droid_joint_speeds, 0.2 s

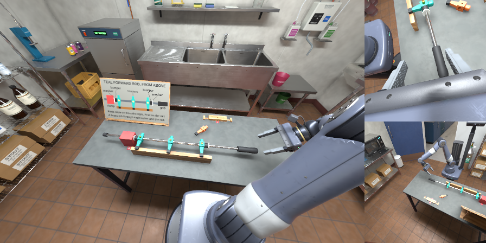R joints 47 33 85 29 97 37, 371 -171 1036, -1 71 -70, 100 1 0, 80. Torso joints 502. Base. Head 8 48. Camera 19 163 1526, 66 9 -74, 14 -99 0

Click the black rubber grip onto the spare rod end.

done
